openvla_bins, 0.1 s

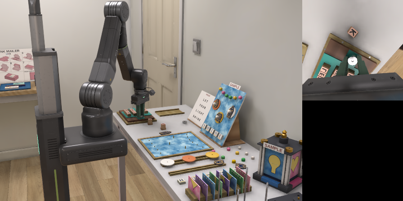R -60 80 1891, 0 96 29, -57 24 -78, 23. Base. Camera 653, -1 -96 -28

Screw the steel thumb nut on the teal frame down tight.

128 128 128 128 172 141 1 128 128 128
